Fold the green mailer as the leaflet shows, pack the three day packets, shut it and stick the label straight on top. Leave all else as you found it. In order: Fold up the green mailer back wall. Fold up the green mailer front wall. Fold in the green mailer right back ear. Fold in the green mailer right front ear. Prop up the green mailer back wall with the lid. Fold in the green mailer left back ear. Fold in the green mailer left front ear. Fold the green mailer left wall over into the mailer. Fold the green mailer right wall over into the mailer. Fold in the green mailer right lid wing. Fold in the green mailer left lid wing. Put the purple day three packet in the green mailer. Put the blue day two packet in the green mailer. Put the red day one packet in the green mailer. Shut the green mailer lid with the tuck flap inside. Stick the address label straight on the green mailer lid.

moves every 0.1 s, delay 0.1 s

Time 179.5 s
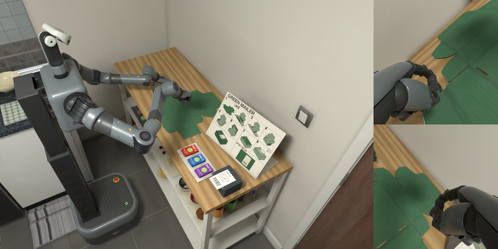C545 R493770558503600504567495574000t535578595i529610621m506540565r487537560e444730453 L460804640509600503407509465000t535423594i529390621m506460565r487462559e344759619

R528542479502488499500
R528541480502488499500
R526541481501489498500
R521539485501491498500
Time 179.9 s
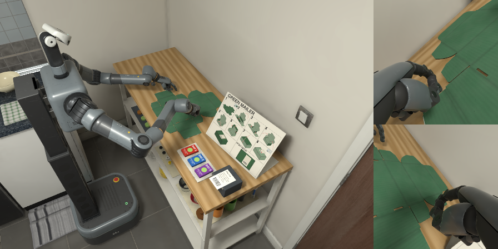C545 R505788550504600507553492585000t535578595i529610621m506540565r487537560e442733450 L460804640509600503407509465000t535423594i529390621m506460565r487462559e344759619

R515537489501493499500
R508534493
R503530497
R500518500
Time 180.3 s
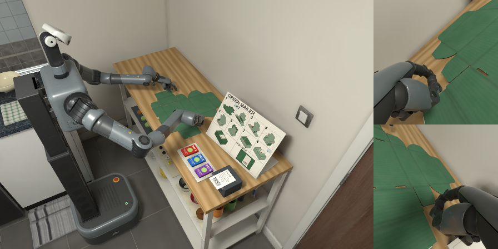C545 R509803546504600508547491588000t535578595i529610621m506540565r487537560e441737454 L460804640509600503407509465000t535423594i529390621m506460565r487462559e344759619

hold
R500499500
hold
hold
hold
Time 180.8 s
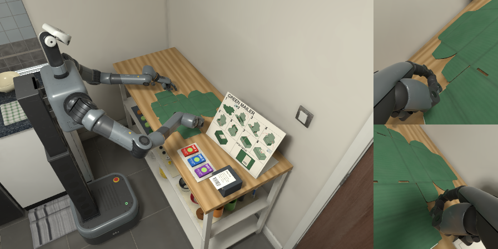C545 R509804547504600508547491588000t535578595i529610621m506540565r487537560e441737454 L460804640509600503407509465000t535423594i529390621m506460565r487462559e344759619

R502508497 L499509500
R504516495 L497517499
R502518497 L498518499
R501514500 L500513499
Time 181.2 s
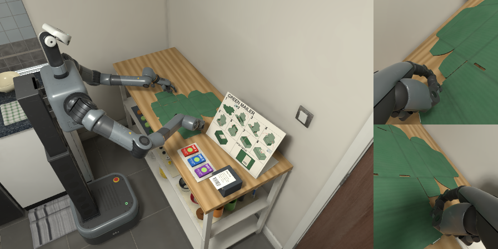C545 R510809545504600508547491588000t535578595i529610621m506540565r487537560e441739455 L459809640509600503407509464000t535423594i529390621m506460565r487462559e343760618

R500508500 L500508499
hold
R499503499
hold
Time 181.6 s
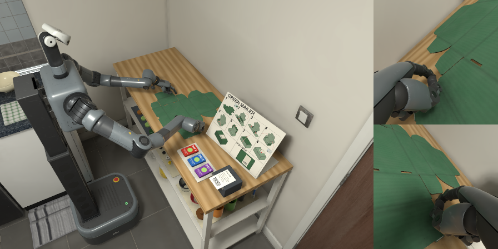C545 R510811545505600509547490587000t535578595i530611620m506540565r487537560e440740456 L459811640509600503407509465000t535423594i530390621m506460565r487462559e343761617

hold
hold
R494502501 L497501496
R488501501i500498501 L493501491
R483502495499498500500 L487501488
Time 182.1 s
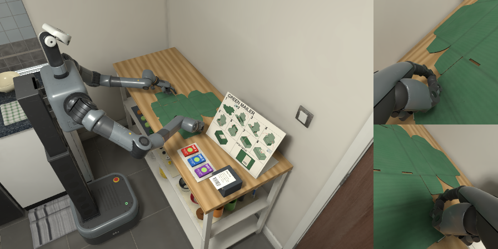C545 R509811546504600509548490587000t535578595i530611620m506540565r487537560e440740456 L458811639509600503407509465000t535423594i530389620m506460565r487462559e343761617

R481502489499496500500i500497501e496494483 L481500488499501501500
R480502485500495500500 L477500487499502502500
R479502484500494501500i500496501 L475500486499503502500i500502501
R478503483500493501500 L473500485499503502500i500502501
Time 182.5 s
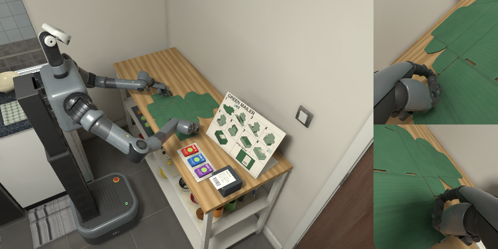C545 R500811541505599510542489590000t535578595i530611620m506540565r487537560e437738446 L448811633508600502406508467000t535423594i530389620m506460565r487462559e332763616

R476503481500492500500i500496501 L471500484499503503500i500503501e472499504
R474502480500492500500 L469500484499503503500
R474502480500492501500 L469499483499503503500i500503501
R475503481500491501500i500496502 L470500483499503503500i500503501
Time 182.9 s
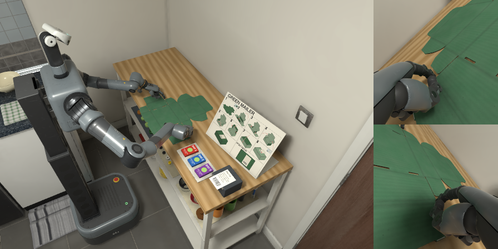C545 R490811533504599511531488594000t535578595i530610620m506540565r487537560e433733437 L435811626505600501404505471000t535423594i530389620m506460565r487462559e320763617

R476503481501491501500i500496502 L471500484499503502500
R477503482500492501500 L472500485499503502500
R478502484500493501500 L474500486499503503500
R481502486500494501500 L478500489500503503500
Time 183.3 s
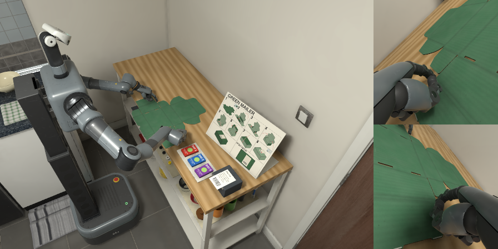C545 R481811526503599514520486597000t535578595i530610621m506540565r487537560e431728430 L423810619502600500403502475000t535423594i530390621m506460565r487462559e309762616

R485502489500495500500 L483500491500502502500
R491502493 L490501495
Ri500497501 L497501498
hold
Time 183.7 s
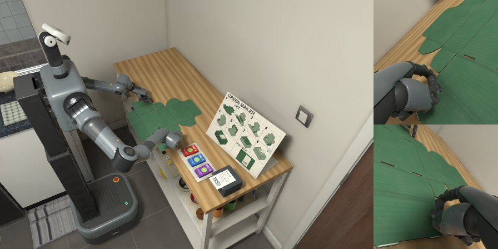C545 R477811523503599515516485597000t535578595i529609621m506540565r487537560e429726427 L418810616501600500403501477000t535423594i530390621m506460565r487462559e304761616

hold
R499502500i500498501e498505500
Re491517499
Re485526498
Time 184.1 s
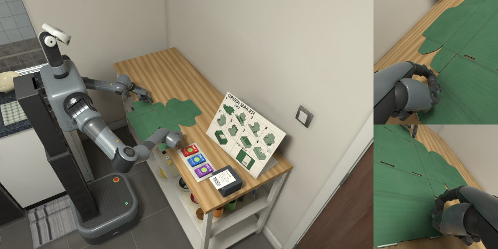C545 R477811523503599515516485598000t535578595i529609621m506540565r487537560e427729427 L418810616501600500403501477000t535423594i529390621m506460565r487462559e304761616

Ri500499500e482530499
R499502500e480532502
Ri500499500e479533505
R499502500e478534508
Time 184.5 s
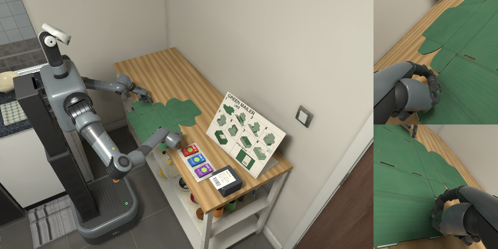C545 R477811523503599515516485597000t535578595i529609621m506540565r487537560e419742427 L418810616501600500403501477000t535423594i529391621m506460565r487462559e304761616

R499502500499499500500e477535511
R499502501i500500501e477535515 Li500501500
Ri500500501e476534519
Ri500501500e476533523
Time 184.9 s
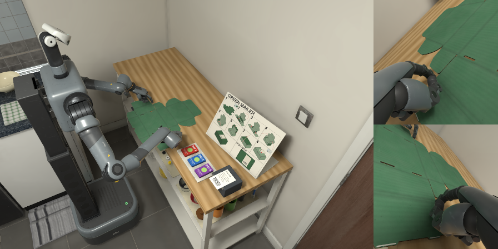C545 R477812523503599515516485598000t535578595i529610621m506540565r487537560e409756433 L418810616501600500403501476000t535423594i529390620m506460565r487462559e304761616

Ri500499500e480528523 Li500501501
hold
R500501500i500500499e496505506
hold
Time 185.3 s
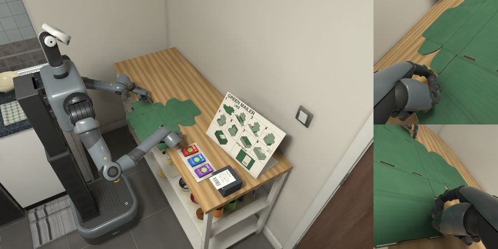C545 R477812523503599515516485598000t535578595i530610621m506540565r487537560e403763439 L418810616501600500403501477000t535423594i529390621m506460565r487462559e304761616

hold
Ri500499501
R502498500i500498501 L500497501
R506492499500498500500 L501490503
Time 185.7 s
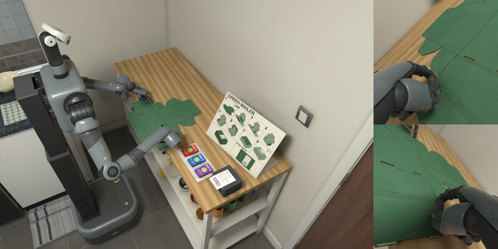C545 R477812523502599514516486598000t535578595i530610620m506540565r487537560e404763439 L418810616501600500403501477000t535423594i529391621m506460565r487462559e304761616

R511491500502494500500 L505485495501504500500i500501500
R516496503504489501500i500501500 L510488475503510500500i500499499
R518501504506485501500i500501500 L514493458505514500500
R519503505508483501500 L516494451505516499500
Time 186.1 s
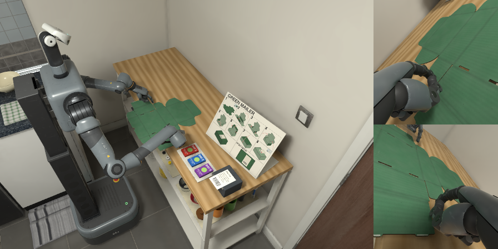C545 R483810524499598520501480598000t535578595i530610621m506540565r487537560e412761443 L422805607501600504401502489000t535423594i529391621m506460565r487462559e308761617

R519503506508482501500 L516495451505516499500
R519503507507482500500 L515495452505516499500
R515502506506486500500 L515495452505515499500
R507501503503493500500 L515495451505515499500
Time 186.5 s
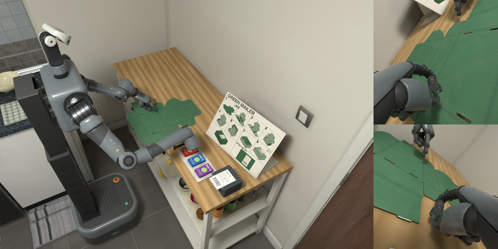C545 R490811527493595530477469593000t535578595i530610621m506540565r487537560e424758454 L429803586504599512401503513000t535423594i530390620m506460565r487462559e319765615

R502500500 L514495451505516499500
L514495451505516499500
L511496461504513499500
L506498480
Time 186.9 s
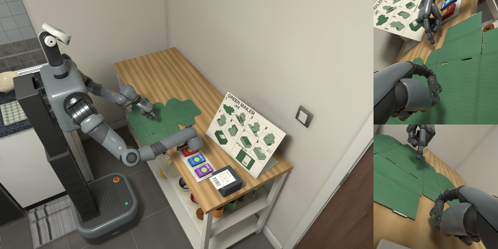C545 R491811527492595530476469592000t535578595i530610621m506540565r487537560e425757455 L435801567509598518406502534000t535423594i530390620m506460565r487462559e331767611

hold
hold
L499500501500500500500
Lt500501501
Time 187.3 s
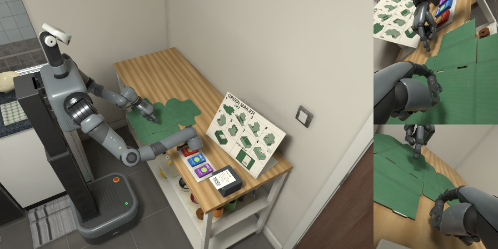C545 R491811527492595530476469592000t535578595i530610621m506540565r487537560e425757455 L435801566509598518407502535000t535423594i530390620m506460565r487462559e332767611

Lt499513514i500501501m500501510r500502504
Lt494539528i500502502m500492537r501502523
Lt488564529i499506504m500463555r499476555
Lt485572514i500504502m500441545r496438556
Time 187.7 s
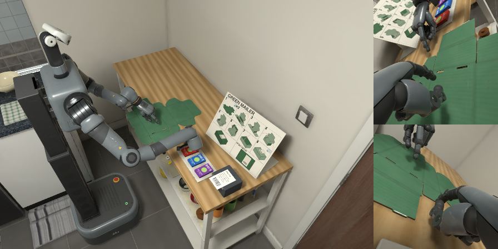C545 R491811527492595530476469592000t535578595i530610621m506540565r487537560e425757455 L435801566509598518407502535020t530458622i529392622m506452603r488464588e332767611

Lt487550501i500502501m500449522r495436535
Lt492530495m500472504r496454507
Lm500484500
Lr499491498
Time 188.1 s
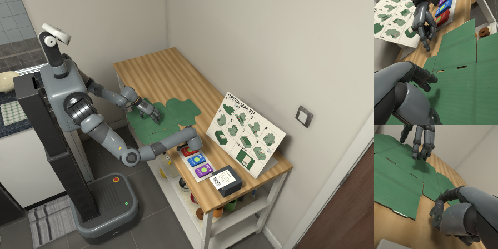C545 R491811527492595530476469592000t535578595i530610621m506540565r487537560e425757455 L435801566509598518407502535096t517511623i529396624m506400625r482397622e332767611

hold
L500501500
R499502500 L502509497m500499500
R499505501 L504518493
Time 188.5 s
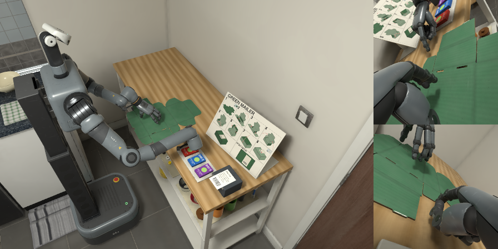C545 R490811527492595530476469592000t535578595i530610621m506540565r487537560e425757455 L435802565509598518407502535096t517513622i529396624m506394625r482393621e332767610

R499505501 L503520495
R500502501 L501517498500500499500
L499511499503500493500
L497506499507500487500e482504496
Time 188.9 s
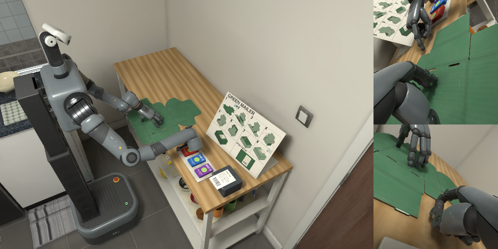C545 R490812528492595530476469592000t535578595i530610621m506540565r487537560e425758455 L437809564513597519407506535096t516514621i529396624m506393625r482393621e331769608

L495505499509500484500i500497499
L496505499510500483500i500497499
L497505499510500483500t501499501i500497499
R500500501 L497505499509500484500i500497499
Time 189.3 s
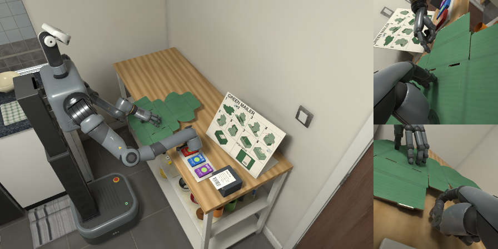C545 R490812528492595530476469592000t535578595i530610621m506540565r487537560e425758455 L435809563536588532410523537096t516514621i529394624m506393625r482393621e321771604

R496502511503498501500 L498505500506500489500t501498501
R492505522506496502500
R490505528507496502500
R490504528506496502500
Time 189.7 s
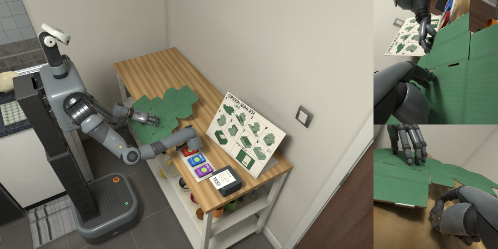C545 R487813535489593536473462589000t535578595i530610621m506540565r487537560e425759460 L435809563544582537413530539096t516513622i529393623m506393625r482393621e317772601

R489503526 Lt502498501
R489501525 Li500501500
R488500525 Lm500500499
R489500524 Lt502498501
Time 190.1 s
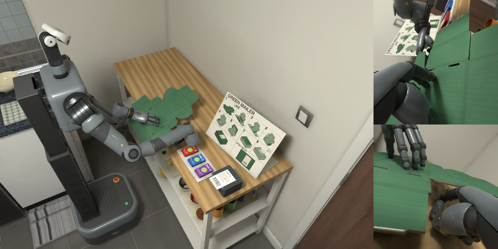C545 R482814546487591538471460587000t535578595i530610621m506540565r487537560e424761465 L435809563544582537413530539096t516513622i529393623m506393625r482393621e317772601

R493500515 L502503503497500505500m500499500
R498500506 L504503503494500511500t503498501i500502501
R504501502501500500500 L505503503493500514500
R508501503 L504504503493500515500
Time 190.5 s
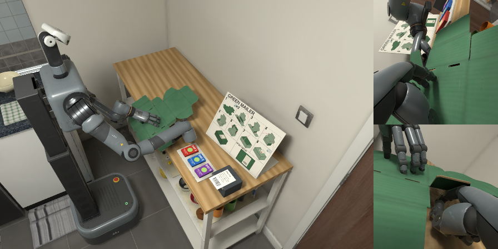C545 R480814550487592538471460587000t535578595i529609621m506540565r487537560e424762466 L435809563537587532411524538096t517513622i529393623m506393624r482393621e319772603

R508498504502500501500 L504505503493500516500
R505495504503499501500i500503499 L504506503493500517500i500502501
R500489502507497502500 L503507503493500517500t500498501
R493484499511494504500i500504498 L502508502493500517500t498500500
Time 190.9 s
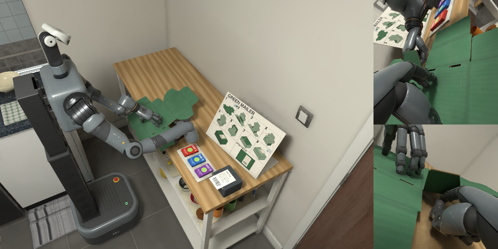C545 R482813551485589543471455584000t535578595i529605623m506540565r487537560e426760469 L437808564518596520407510536096t519512622i529394624m506394624r482393621e329769608

R488482497508493503500i501504498 L501509502496500513500t498501499i500501500
R486483495502493501500i501507497 Lm500498502
R484485494499495500500 L498509500
R483489493498498500500i501510496 Li500499499m500497501
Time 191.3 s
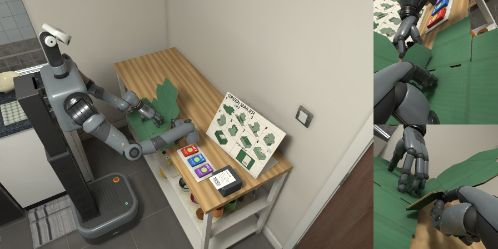C545 R478807549480586547465449579000t535578595i529603623m506540565r487537560e425761467 L437808564510598515407504536096t517512622i529396624m506395625r482393621e332768609

R488493495498499500500i501510496 Li500498499
R494496499i501511496 Li500497498m500496500
Ri501509496
Li500496498m500497500
